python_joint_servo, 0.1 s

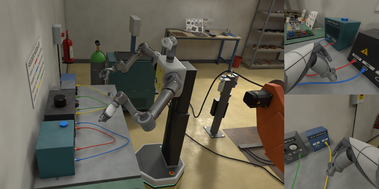R joints 11 91 -45 125 3 -39 149, 571 -420 1014, 47 48 -74, 71 -71 -1, 13, tips 16 30 122, 18 72 123, 7 46 80, -11 44 71. L joints 46 51 -69 124 12 -105 161, 633 231 990, 59 -19 -78, -29 -96 1, 14, tips 16 -29 122, 18 -72 124, 7 -47 80, -11 -43 71. Torso joints 795. Base. Camera 716 1667 2019, -23 -84 -48, -97 21 9
right.servo_j([0.190, 1.589, -0.793, 2.181, 0.045, -0.684, 2.603])
right.gripper.move(0.013)
right.move_thumb(0.016, 0.030, 0.122)
right.move_index(0.018, 0.072, 0.123)
right.move_middle(0.007, 0.046, 0.080)
right.move_ring(-0.011, 0.044, 0.071)
left.servo_j([0.802, 0.890, -1.209, 2.160, 0.203, -1.831, 2.808])
left.gripper.move(0.014)
left.move_thumb(0.016, -0.029, 0.122)
left.move_index(0.018, -0.072, 0.124)
left.move_middle(0.007, -0.047, 0.080)
left.move_ring(-0.011, -0.043, 0.071)
torso.move(0.795)
base.move(0.000, 0.000, 0.000)

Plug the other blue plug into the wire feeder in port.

right.servo_j([0.191, 1.586, -0.795, 2.179, 0.045, -0.686, 2.601])
right.move_middle(0.007, 0.047, 0.080)
right.move_ring(-0.011, 0.044, 0.070)
left.servo_j([0.652, 1.020, -1.139, 2.320, 0.080, -1.725, 2.722])
left.move_thumb(0.016, -0.029, 0.123)
left.move_index(0.017, -0.072, 0.124)
left.move_middle(0.007, -0.047, 0.079)
left.move_ring(-0.011, -0.044, 0.071)
